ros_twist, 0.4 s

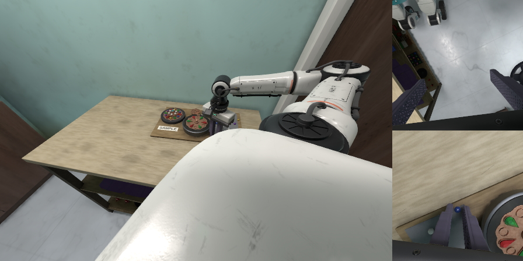R 245 -497 29, 0 0 -100, 98 -22 0, 20. L 417 308 455, 0 0 -100, 0 100 0, 128. Base. Head -61 43. Camera 110 -73 483, 36 -64 -68, -87 -49 0

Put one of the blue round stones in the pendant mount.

right_twist: {linear: {x: 0.000, y: 0.000, z: -0.004}, angular: {x: 0.00, y: 0.00, z: 0.01}}
right_gripper: {position: 0.009}
left_twist: {linear: {x: 0.000, y: 0.000, z: 0.000}, angular: {x: 0.00, y: 0.00, z: 0.00}}
left_gripper: {position: 0.128}
cmd_vel: {linear: {x: 0.000, y: 0.000}, angular: {z: 0.000}}
head: {pan: 0.00, tilt: 0.00}
